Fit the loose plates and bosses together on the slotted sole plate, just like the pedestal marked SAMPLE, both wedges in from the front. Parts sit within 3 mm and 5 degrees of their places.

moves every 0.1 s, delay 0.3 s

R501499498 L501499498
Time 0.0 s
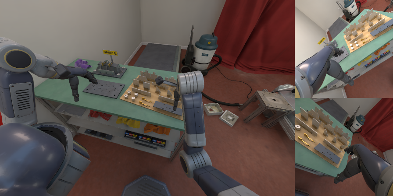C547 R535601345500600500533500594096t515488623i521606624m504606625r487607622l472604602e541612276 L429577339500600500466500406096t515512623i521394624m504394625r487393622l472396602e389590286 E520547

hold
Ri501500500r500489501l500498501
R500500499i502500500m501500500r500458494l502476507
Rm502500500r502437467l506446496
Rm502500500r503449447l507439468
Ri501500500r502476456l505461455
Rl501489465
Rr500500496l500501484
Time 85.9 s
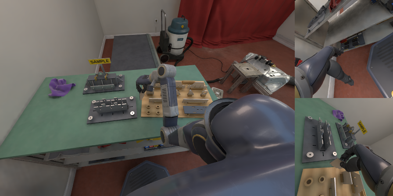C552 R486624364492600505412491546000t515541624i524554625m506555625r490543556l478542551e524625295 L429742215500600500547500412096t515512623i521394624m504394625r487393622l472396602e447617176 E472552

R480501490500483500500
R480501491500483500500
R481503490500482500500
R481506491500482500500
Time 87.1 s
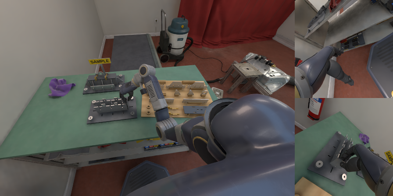C552 R464633354492600499401492487000t515541624i524554625m506555625r490543556l478542551e520621301 L430742215500600500547500412096t515512623i521394624m504394625r487393622l472396602e447617176 E472552

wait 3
R500499499
R498500498
R496501498
R496501498501500501500
R498502499
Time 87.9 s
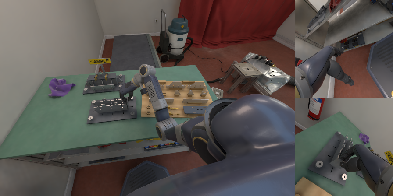C552 R464633354492600499401492487000t515541624i524554625m506554625r490543556l478542551e520621301 L429742215500600500547500412096t515512623i521394624m504394625r487393622l472396602e447617176 E472552

R500504499
R500505499
R500505499
R500504499
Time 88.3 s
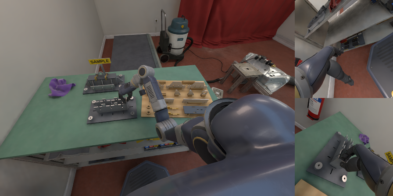C552 R462634354491600500401491487000t515541624i524554625m506554625r490543556l478542551e520622300 L430742215500600500547500412096t515512623i521394624m504394625r487393622l472396602e447617176 E472552

R500504499
R500505499
R501504499
hold
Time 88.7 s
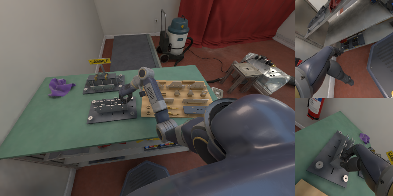C552 R462637354491600500401491487000t515541624i524554625m506554625r490543556l478542551e520622299 L429742215500600500547500412096t515512623i521394624m504394625r487393622l472396602e447617176 E472552

hold
R500501499t502512496i499494498m499495498
Rt500501500i500500501m500499500
Rt500499500i500502500m500502500
Rt500498500i500503500m500503500
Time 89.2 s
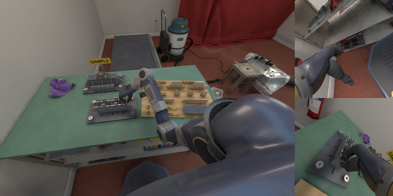C552 R462638354491600500401491487000t515540625i524555626m506555625r490543556l478542551e520622299 L429742215500600500547500412096t515512623i521394624m504394625r487393622l472396602e447617177 E472552

Rt500497499i500505499m500504499
Rt500493499i500506500m500506500r500499502l500499501
R501500499t500493499r501496503l501498505
Rt500495500r500499505l500499504
Rt500499500r500499503l501498504
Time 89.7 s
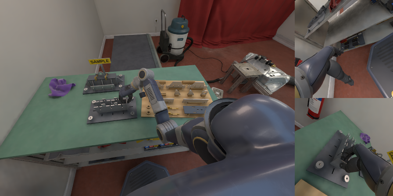C552 R462639354491600500401491487006t515537624i524558625m506558625r490543556l478542551e521622299 L429742215500600500547500412096t515512623i521394624m504394625r487393622l472396602e447617176 E472552

Rr500501505l500499504
R502488500l501499504
R504468501r500501503e491493511
R514461504500504500500r500500502l500500502
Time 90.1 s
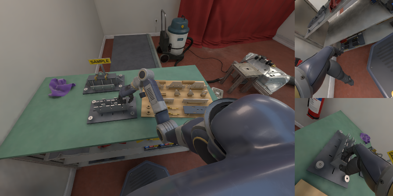C552 R462639354491600500401491487016t515531624i524562626m506562625r490541561l478540555e521623299 L429742215500600500547500412096t515512623i521394624m504394625r487393622l472396602e447617176 E472552

R529469508500510500500l500500501
R541482512500515500500
R547494514499517500500r500499501
R548500515499517500500
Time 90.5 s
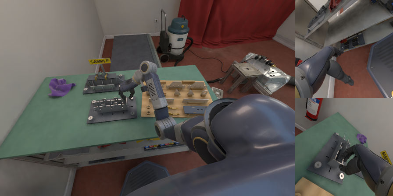C552 R469625356491600501401491494015t515532624i524562626m506562625r490541565l478539559e520620303 L430742215500600500547500412096t515512623i521394624m504394625r487393622l472396602e447617176 E472552

R547502515500518500500
R547501515500518499500
R547501515500518499500
R547501515500518500500
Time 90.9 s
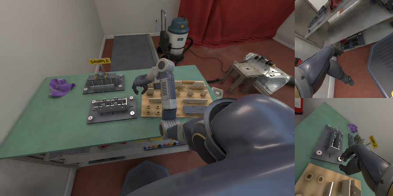C552 R487624362490600502402490517015t515532624i524562626m506562625r490540566l479539560e523622302 L429742215500600500547500412096t515512623i521394624m504394625r487393622l472396602e447617176 E472552

R548501514500518500500
R547501514500518499500
R547501514500518499500
R547500515500518500500
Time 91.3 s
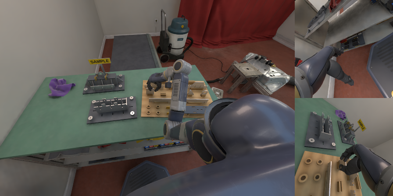C552 R511624370492600505412490547015t515532624i524562626m506562625r490540566l479539560e529623301 L429742215500600500547500412096t515512623i521394624m504394625r487393622l472396602e447617176 E472552

R547501515500518500500
R547501514500518499500
R547500514500518499500
R547500515500518499500
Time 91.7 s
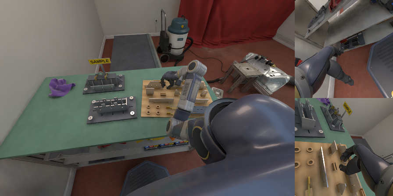C552 R529625376493600506427491567015t515532624i524562626m506562625r490540566l479539560e532623302 L429742215500600500547500412096t515512623i521394624m504394625r487393622l472396602e447617176 E472552

R547501515500518500500e506493511
R547501514501518500500e506493511
R546501514501518499500
R546501515500518499500
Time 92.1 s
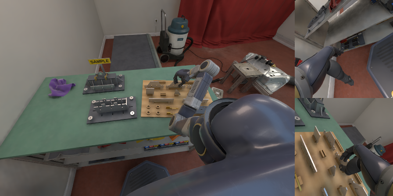C552 R550626383495600507448492585015t515532624i524562626m506562625r490540566l479539560e536621306 L429742215500600500547500412096t515512623i521394624m504394625r487393622l472396602e446617176 E472552

R547500515500518499500
R546500514500518499500
R545501514500518500500
R539505512501515500500
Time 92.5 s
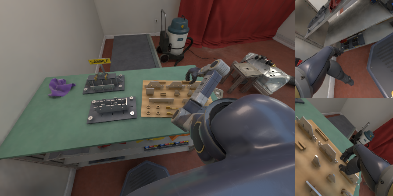C552 R571627391497600508474492596015t515532624i524562626m506562625r490540566l479539560e540617312 L429742215500600500547500412096t515512623i521394624m504394625r487393622l472396602e446617176 E472552

R528510509501510499500
R516510505500506499500
R506504501
hold
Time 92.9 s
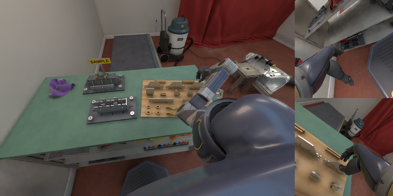C552 R590629396499600508498492600015t515532624i524562626m506562625r490540566l479539560e545613317 L429742215500600500547500412096t515512623i521394624m504394625r487393622l472396602e446617176 E472552

hold
hold
hold
hold
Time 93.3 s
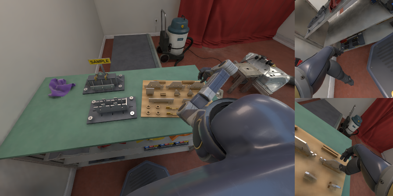C552 R593631398500600508501492600015t515532624i524562626m506562625r490540566l479539560e547612318 L429742215500600500547500412096t515512623i521394624m504394625r487393622l472396602e446617176 E472552

R499499500
hold
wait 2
R500505498
R500512498
